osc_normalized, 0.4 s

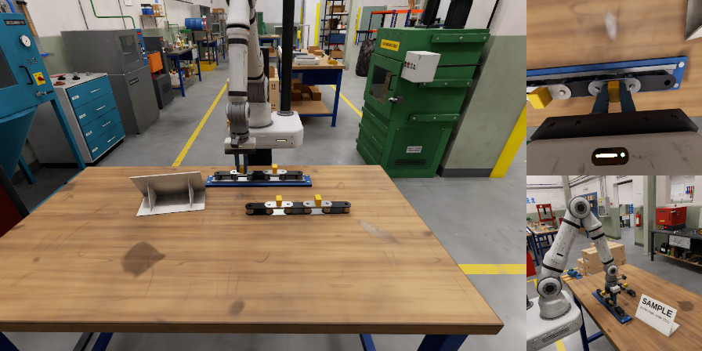R 393 -51 62, 0 0 -100, -2 -100 0, 17. Base. Camera 1267 34 551, -86 0 -51, 0 100 -1

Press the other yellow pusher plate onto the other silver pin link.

[0.000, 0.001, -0.005, 0.000, 0.000, 0.000, 0.47, 0.000, 0.000, 0.000]
